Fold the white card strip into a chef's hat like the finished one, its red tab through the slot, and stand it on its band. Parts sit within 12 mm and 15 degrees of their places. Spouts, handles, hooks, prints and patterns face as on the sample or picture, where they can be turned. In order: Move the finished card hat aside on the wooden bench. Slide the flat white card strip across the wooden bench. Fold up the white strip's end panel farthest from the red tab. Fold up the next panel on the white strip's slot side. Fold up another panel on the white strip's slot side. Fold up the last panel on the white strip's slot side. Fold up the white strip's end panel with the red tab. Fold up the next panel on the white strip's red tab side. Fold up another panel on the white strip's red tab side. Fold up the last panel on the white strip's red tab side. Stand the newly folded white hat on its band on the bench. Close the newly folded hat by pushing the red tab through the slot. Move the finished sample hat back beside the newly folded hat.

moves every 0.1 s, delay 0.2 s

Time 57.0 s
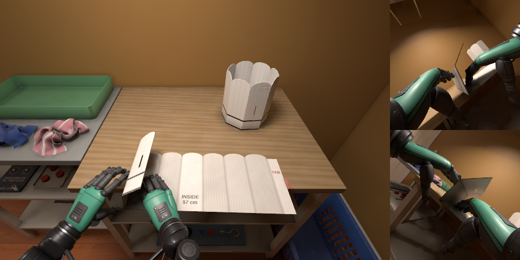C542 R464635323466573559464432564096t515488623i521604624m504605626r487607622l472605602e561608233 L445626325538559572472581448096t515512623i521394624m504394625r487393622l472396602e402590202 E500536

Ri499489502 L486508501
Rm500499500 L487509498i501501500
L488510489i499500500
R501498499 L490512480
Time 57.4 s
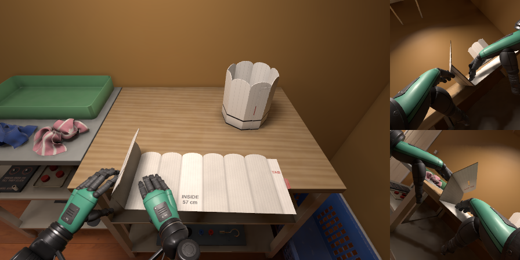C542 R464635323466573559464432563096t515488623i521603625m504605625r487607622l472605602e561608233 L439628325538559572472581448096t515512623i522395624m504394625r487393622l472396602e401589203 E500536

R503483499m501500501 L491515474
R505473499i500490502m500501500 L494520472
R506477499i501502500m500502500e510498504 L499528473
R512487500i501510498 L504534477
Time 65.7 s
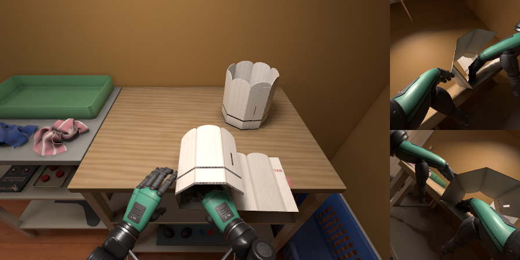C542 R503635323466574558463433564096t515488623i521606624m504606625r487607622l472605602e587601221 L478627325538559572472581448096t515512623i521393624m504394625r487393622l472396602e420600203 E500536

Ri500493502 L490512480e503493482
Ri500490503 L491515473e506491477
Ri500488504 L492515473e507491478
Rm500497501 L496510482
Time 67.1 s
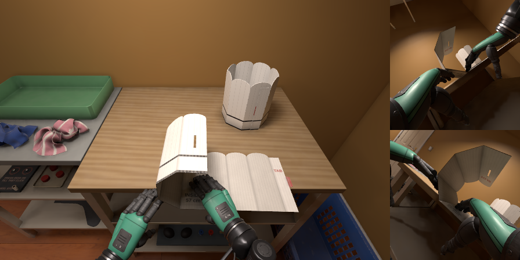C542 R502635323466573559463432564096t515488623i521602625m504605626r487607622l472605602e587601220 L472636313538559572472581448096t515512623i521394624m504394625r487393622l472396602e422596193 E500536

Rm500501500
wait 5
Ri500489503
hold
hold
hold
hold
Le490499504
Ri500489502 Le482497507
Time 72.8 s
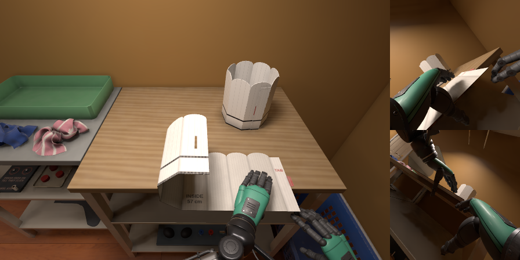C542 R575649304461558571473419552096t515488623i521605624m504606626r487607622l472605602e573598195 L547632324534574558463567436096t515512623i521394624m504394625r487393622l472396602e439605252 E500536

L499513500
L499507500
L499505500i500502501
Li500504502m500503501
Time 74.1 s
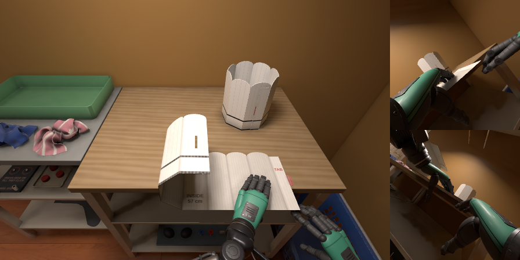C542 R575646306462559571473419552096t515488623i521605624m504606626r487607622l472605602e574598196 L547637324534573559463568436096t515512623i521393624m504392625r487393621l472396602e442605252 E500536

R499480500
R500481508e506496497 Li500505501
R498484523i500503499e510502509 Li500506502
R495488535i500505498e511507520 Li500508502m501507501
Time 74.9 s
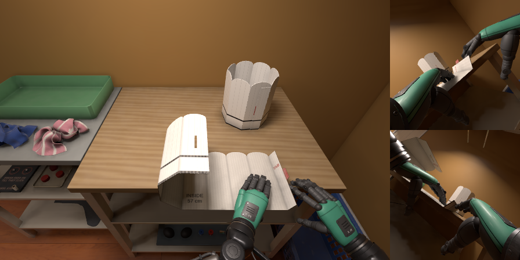C542 R573633320461558571473419552096t515488623i520604625m504606626r487607622l472605602e579598199 L547636324534573559464568437096t515512623i521395624m504394625r487393622l472396602e442605252 E500536

R498499503i502503499 Lm501506502
R501501496 Li500511502
R505504486
R507503482498499498500i501501500
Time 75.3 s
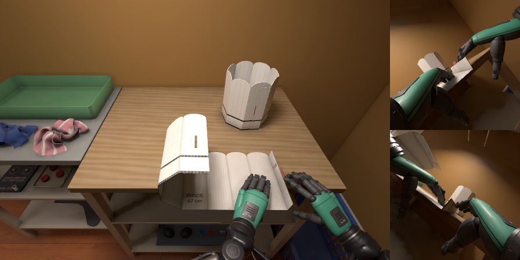C542 R572632324462559572473419552096t515488623i521607624m504606626r487607622l472605602e580599203 L547636324534573559464568437096t515512623i521395625m504394625r487393622l472396602e442605252 E500536

R509499489495497493500i501499500 Li499511503m500506501
R511495498492496488500i501498501 Li499512503
R513494502491496487500i501497501e539478500
R515493504491496487500 Lm501505501
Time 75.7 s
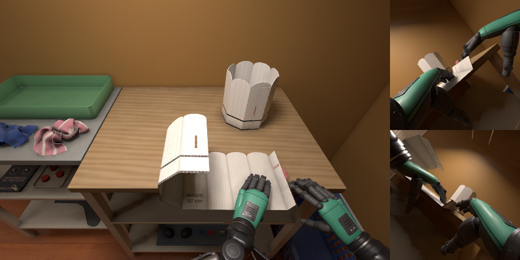C542 R575633318465564568466424555096t515488623i521610623m504606626r487607622l472605602e582597199 L547636325534573559464568437096t515512623i521396624m504394626r487393622l472396602e442605252 E500536

R517492506491495487500i500496501 Li500512503
R519494512492496489500i500499501
R522498522495498493500i499500500
R520501524497500496500 Lm500504500
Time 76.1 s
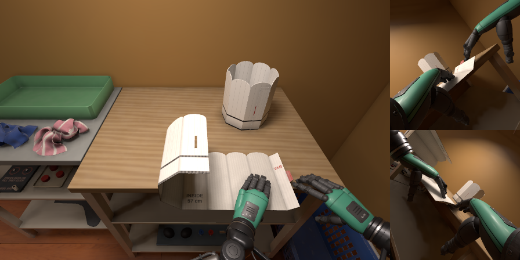C542 R581631320474578556449439561096t515488623i522605624m504606626r487607622l472605602e598587200 L547636325534573559464568437096t515512623i521396625m504394626r487393622l472396602e442605252 E500536

R512501514
hold
hold
hold
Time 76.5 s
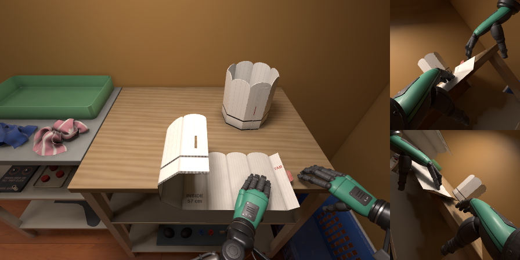C542 R588631326477582553446444563096t515488623i521606624m504606626r487607622l472605602e605584208 L547636324534573559464568437096t515512623i521397625m504395625r487393622l472396602e442605252 E500536

Lm501503501
hold
R499501501
hold
R500501501
hold
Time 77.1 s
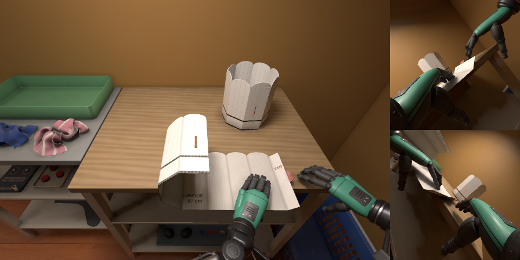C542 R588631327477582553446444563096t515488623i521606624m504606626r487607622l472605602e605584209 L547636325534573559464568437096t515512623i521396625m504394625r487393622l472396602e442605252 E500536

hold
hold
hold
hold
Lm500503500
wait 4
Lm501502501
hold
hold
R502501500 L499492500
R503502500 L499479500498500502500
R500502500 L502476500499500506500m499500500
R495501500 L504482499500500510500i500494499m499498500
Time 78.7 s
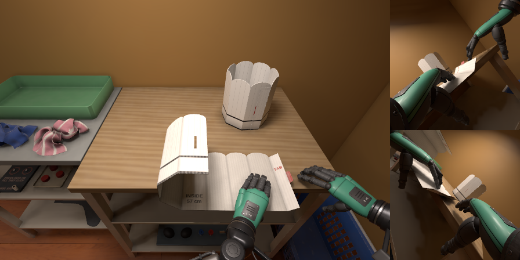C542 R588631326477582553446444563096t515488623i521606624m504606626r487607622l472605602e605584208 L547634324534574558463567436096t515512623i521404627m505395626r487393622l472396602e442605252 E500536

R493501500 L506487498500500512500i500488497
R494501500 L508489498500500511500i500489497m500499499
R493501500e502498500 L516496498500500507500i500494498
R491500500 L523503499
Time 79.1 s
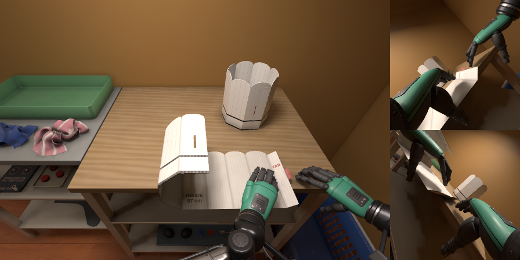C542 R586632327477582553446444563096t515488623i521606624m504606626r487607622l472605602e605585208 L548627324523578558454562436096t515512623i521400626m504394626r487393622l472396602e443604255 E500536

R493500499 L520512500
L512516499
R500500500 L505518499e505497505
L502516500e501495510
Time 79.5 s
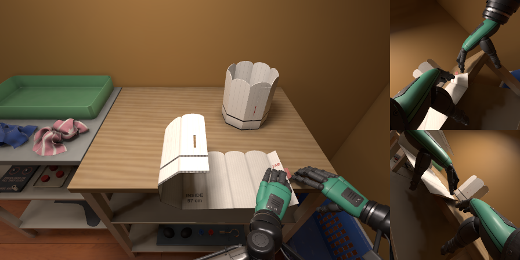C542 R583632326477582553446444563096t515488623i521606624m504606626r487607622l472605602e605584208 L556629323520579558452560436096t515512623i521397625m504394625r487393622l472396602e451603256 E500536

L501513501i501498499e501497508
L500511500
R499499500 L500507500i501499500
R497498500 L499505500499500501500
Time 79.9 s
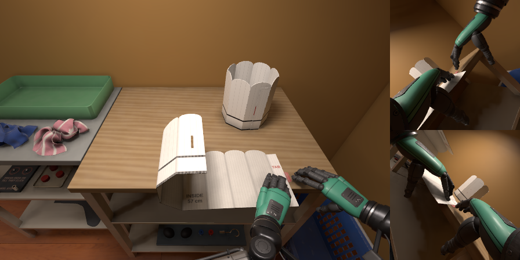C542 R584632326477582553446444563096t515488623i521606624m504606626r487607622l472605602e605584208 L557635323520578559452560436096t515512623i521394624m504394625r487393622l472396602e453601259 E500536

R494498500 Lm500500501
R492498500 Li501502501
R492500501 Li501503501
R492503501 Li501504502m500502501
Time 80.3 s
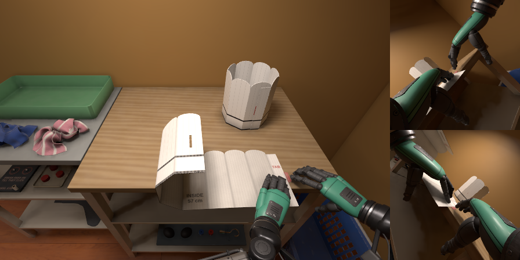C542 R582631326477582553446444563096t515488623i521606624m504606626r487607622l472605602e605584208 L557636323521578559452561436096t515512623i521391623m504392625r487393622l472396602e453601259 E500536

R494506501500499500500 Li501505502
R496507500 L500500501m500503501
R498505500 L499487501i501506502
R498501500 L497473501m500503500
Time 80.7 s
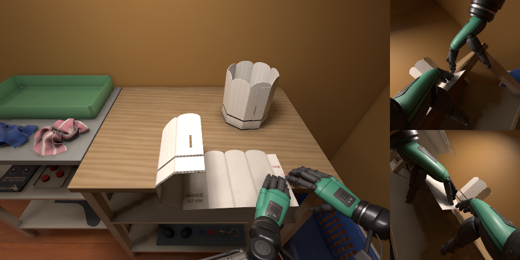C542 R579633327477582553445444562096t515488623i521606624m504606626r487607622l472605602e605584208 L557636323521578559452561436096t515512623i521392623m504392625r487393622l472396602e453601259 E500536

R500493500 L492473500i500502501m500501500
R504487500 L486484500i500497499m500499499
R507486500 L484497501500500495500
R508487500 L485505501500500490500
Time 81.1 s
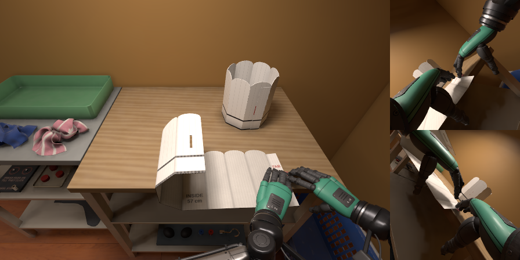C542 R578632326477582553445444562096t515488623i521606624m504606626r487607622l472605602e604585208 L555627323520579558452559436096t515512623i522397625m504395626r487393622l472396602e450601260 E500536

R509489500 L485509501500500488500
R511490497e505492496 L486511502500500489500
R516493481e499492482 L492515502500500493500
R520498463501500501500e488495467 L497518500
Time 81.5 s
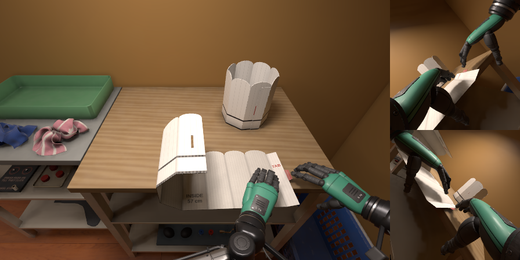C542 R582627326477582553445444562096t515488623i521606624m504606626r487607622l472605602e607582207 L549629324530576558460565436096t515512623i522394624m504394625r487393622l472396602e443603257 E500536

R515504456503502505500 L500518499
R506508458506503508500 L500516499
R497512465508504512500 L500510500
R493516472510504514500
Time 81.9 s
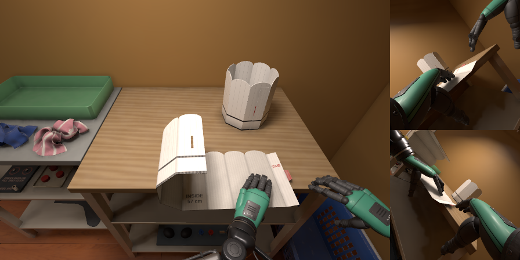C542 R589627312475579556449440562096t515488623i521606624m504606626r487607622l472605602e602581197 L547636324534574558463567436096t515512623i522394624m504393625r487393622l472396602e441604255 E500536

R491521480510504516500 Li499503501m500503501
R490525487510504515500 Lm500504502
R487533497507503510500e476520513 Li499504502
R484540506e485518519 Lm501505502
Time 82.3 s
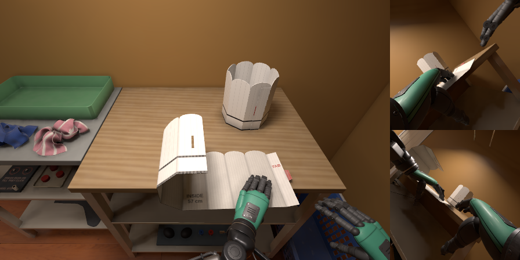C542 R586633302464564568466423555096t515488623i521606624m504606626r487607622l472605602e583590189 L548637324534573559463568436096t515512623i521392623m504391624r487392621l472396602e442604255 E500536

R482532512e491514518 Li500505502m501506502
R482519514e493509512
R489507509 Lm501506501
R496502503 Li500504501m501506501
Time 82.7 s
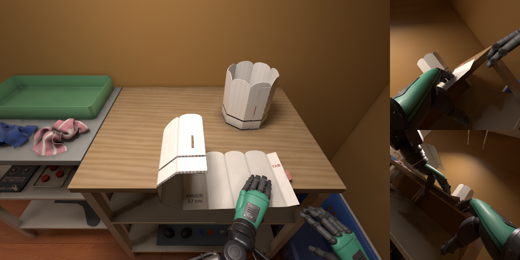C542 R579646304462558572472419551096t515488623i521606624m504606626r487607622l472605602e575598196 L548637324534573559463568437096t515512623i521393624m504392625r487393621l472396602e442604255 E500536

hold
hold
Li500505502m501507501
hold
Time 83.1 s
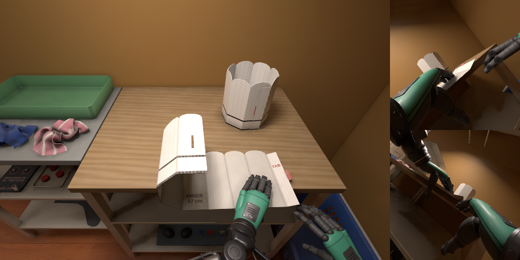C542 R577648306462559571472419552096t515488623i521606624m504606626r487607622l472605602e574599197 L548637324534573559463568437096t515512623i521393624m504392625r487393622l472396602e442604255 E500536

hold
R501499500 Li500506502
Lm501507501
R501500501
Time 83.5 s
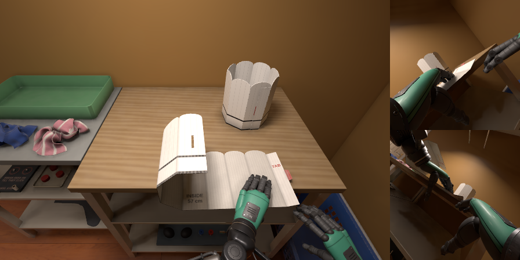C542 R577647306462559571472419552096t515488623i521606624m504606626r487607622l472605602e574599197 L548637324534573559464568437096t515512623i521394624m504393625r487393622l472396602e442604255 E500536

Lm500507502
Li499505502
Lm500508502
hold
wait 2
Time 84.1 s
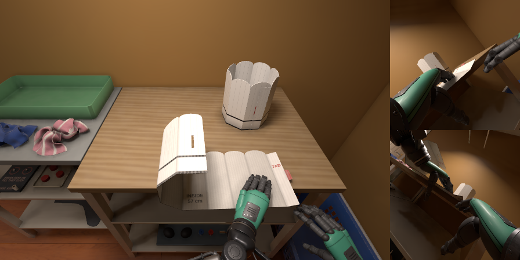C542 R578647306462559571472419552096t515488623i521606624m504606626r487607622l472605602e574599197 L548636324534573559464568437096t515512623i521395624m504393626r487393622l472396602e442604255 E500536

hold
L499506500
Lm501508501
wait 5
Li500504501
R500499502
R500495506
R499491509 Li500503501
R497486507
R497483503 Lm501507500
R499480500
